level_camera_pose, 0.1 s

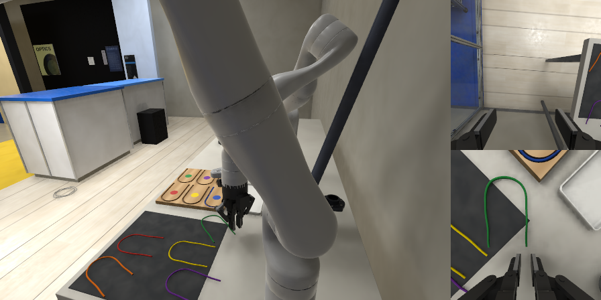R 14 466 584, 0 100 1, 88 0 48, 16. L -330 296 124, 0 100 0, 21 0 98, 85. Camera 524, -1 36 93, 100 4 0
R504617396500600501588500548016 L418574281500600500521500598085

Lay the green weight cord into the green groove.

R504617396500600500588500548016
